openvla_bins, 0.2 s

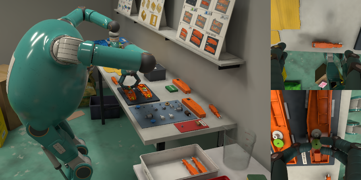R -32 -7 1620, 3 92 39, -95 14 -27, 15, tips 0 -17 129, 12 16 131, -12 16 130. L -128 -168 1806, 1 92 40, 30 37 -88, 126, tips 0 75 145, 12 -74 147, -12 -74 147. Base. Camera 661, -2 -92 -39

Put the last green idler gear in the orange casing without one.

128 131 129 128 128 128 0 128 128 128 128 128 128 128 128 128 128 128 128 128 128 128 255 128 128 128 128 128 128 128 128 128 128 128 128
